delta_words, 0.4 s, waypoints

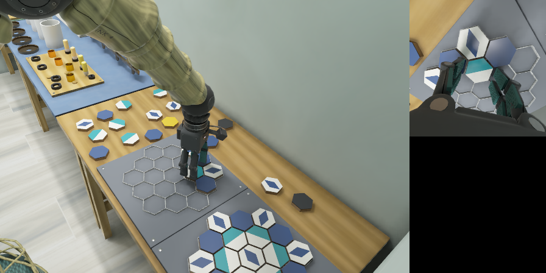R 4 635 631, 0 100 0, -36 0 -93, 64. Base. Camera 1488, 4 64 77, 100 -6 0

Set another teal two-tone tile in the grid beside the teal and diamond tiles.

R left 112 up 19 away 92 ccw 25
